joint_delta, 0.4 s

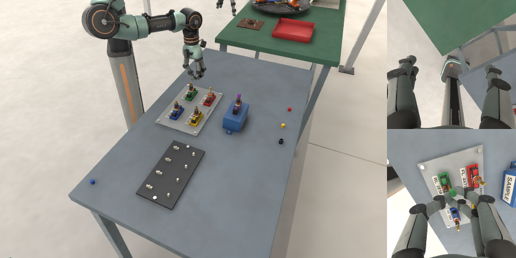R joints -47 27 136 14 -84 69, 194 -304 933, 5 -6 -100, 65 -75 8, 0, tips 0 -8 143, 12 13 147, -12 -1 142. L joints 19 4 92 4 -111 109, 509 258 995, 0 0 -100, 31 -95 0, 126, tips 0 75 145, 12 -74 147, -12 -74 147. Torso joints 885. Base. Camera 3 -1193 1512, 15 70 -70, 98 -21 0

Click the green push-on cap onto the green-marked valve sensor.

R451535520503535516500t500515492i500479491m500495497 L500500500499500500500 B500500500
